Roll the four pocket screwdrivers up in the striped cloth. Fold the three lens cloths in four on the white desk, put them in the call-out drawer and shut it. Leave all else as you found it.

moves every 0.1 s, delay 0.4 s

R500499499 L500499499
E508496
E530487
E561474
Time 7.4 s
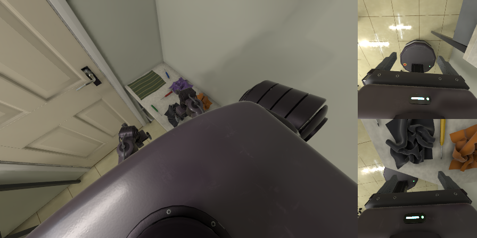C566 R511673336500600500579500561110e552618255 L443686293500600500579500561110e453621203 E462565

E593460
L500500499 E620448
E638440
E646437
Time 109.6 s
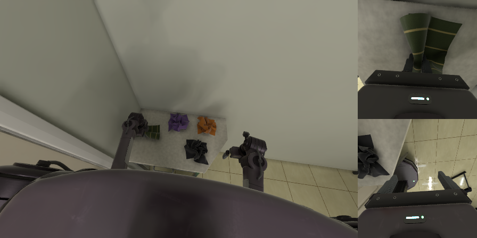C558 R580675294500600500599500484110e550620209 L439698344500600500516500599018e442622256 E509557

hold
hold
hold
hold
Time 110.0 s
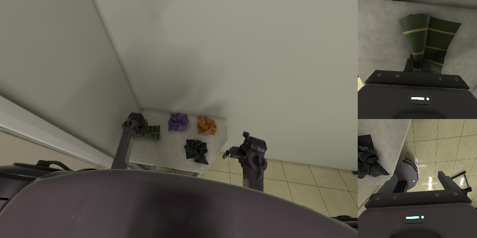C558 R580675294500600500599500484110e550620209 L439698344500600500516500599017e442622256 E509557

hold
hold
hold
hold
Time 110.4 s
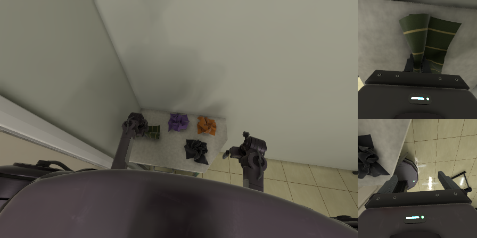C558 R580675294500600500599500484110e550620209 L439698344500600500516500599017e442622256 E509557

hold
hold
hold
hold
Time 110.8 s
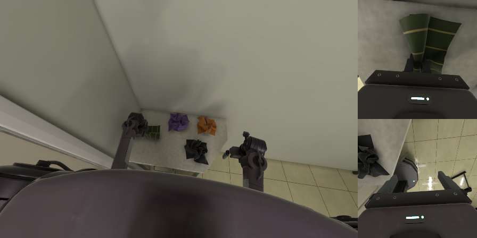C558 R580675294500600500599500484110e550620209 L439698344500600500516500599017e442622256 E509557

hold
hold
hold
hold
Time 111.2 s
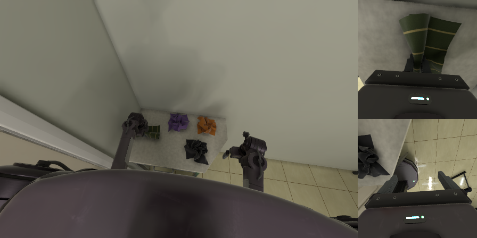C558 R580675294500600500599500484110e550620209 L439698344500600500516500599017e442622256 E509557

hold
hold
hold
hold
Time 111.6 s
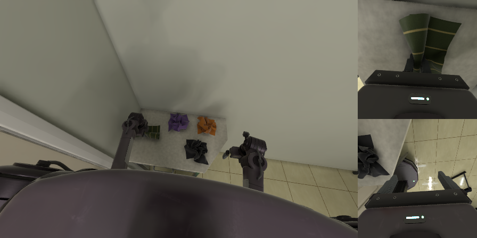C558 R580675294500600500599500484110e550620209 L439698344500600500516500599017e442622256 E509557

hold
hold
hold
hold
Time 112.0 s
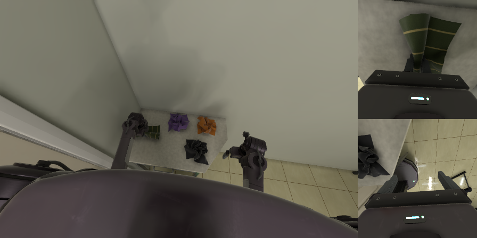C558 R580675294500600500599500484110e550620209 L439698344500600500516500599017e442622256 E509557

hold
hold
L500498499
L500497499
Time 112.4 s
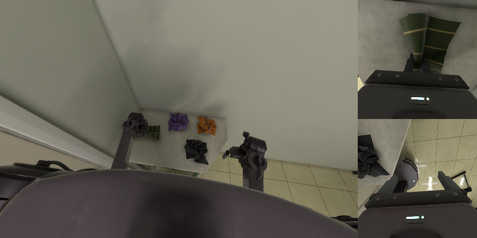C558 R580675294500600500599500484110e550620209 L439698344500600500516500599016e442622256 E509557

L500496499
L500495500
L501495500
L501495500
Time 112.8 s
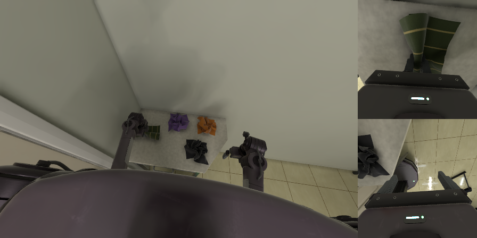C558 R580675294500600500599500484110e550620209 L439697344500600500516500599016e442622256 E509557

L501494500500500499500
L502493500500500498500
L503492501500500498500
L504492501500500498500
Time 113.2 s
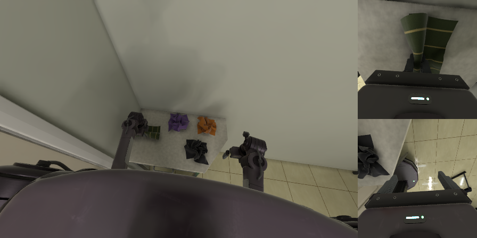C558 R580675294500600500599500484110e550620209 L440696344500600500516500599016e442622256 E509557

L503492501500500498500
L502493500499500498500
L501495499
hold
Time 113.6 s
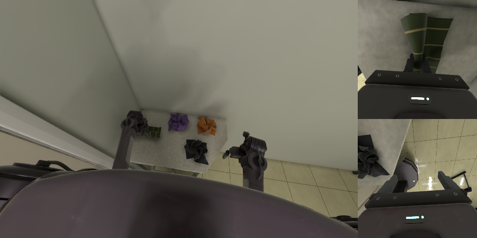C558 R580675294500600500599500484110e550620209 L441693345503600500516500599016e444622256 E509557

L500499499
hold
L500498500
L501494501
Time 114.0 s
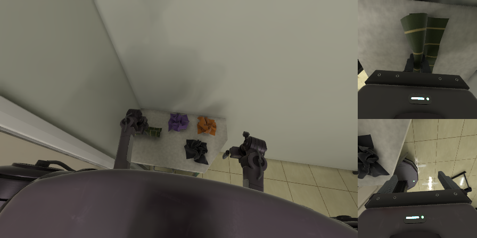C558 R580675294500600500599500484110e550620209 L441691345505600499516500599016e446622257 E509557

L502489502
L502486503
L502486504
L502488505499500500500
L503490507497500500500
L503490509496500500500
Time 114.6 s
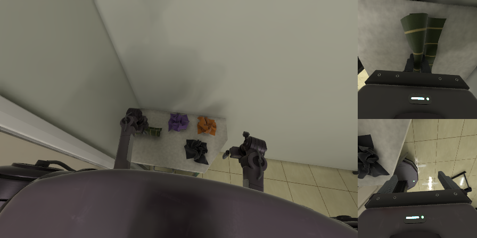C558 R580675294500600500599500484110e550620209 L442689346505600499516500599016e446622257 E509557

L502491510497500501500
L502497510498500501500
L502502511
L502504511499500500500
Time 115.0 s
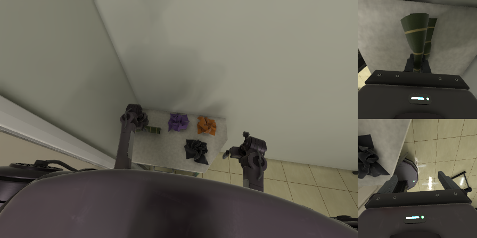C558 R580675294500600500599500484110e550620209 L443684349505600497516502599016e447622261 E509557

L501504511499500500500
L501505512499500500500
L502505512499500500500
L503505513501500500500
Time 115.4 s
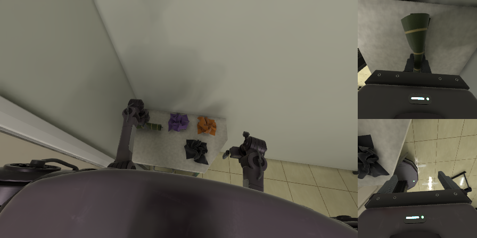C558 R580675294500600500599500484110e550620209 L444683353504600493516506599016e446620267 E509557

L502506514503500500500
L502506515504500500500
L502506515504500500500
L503506515504500501500
